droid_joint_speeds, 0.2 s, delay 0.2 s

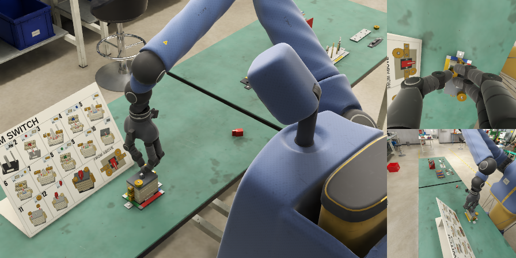R joints 126 13 -111 122 -61 23 5, 558 73 104, 0 0 -100, -97 -24 0, 0, tips 0 -9 172, 15 13 177, -15 13 177. Torso joints 558. Base. Camera -477 835 1236, 57 -54 -62, -69 -73 0

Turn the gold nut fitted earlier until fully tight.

[0.02, 0.00, 0.01, -0.01, -0.01, 0.03, -0.01, 1.00, 0.000, -0.035, 0.025, 0.000, 0.034, 0.020, 0.000, 0.030, 0.016, 0.000, 0.000, 0.000, 0.00]
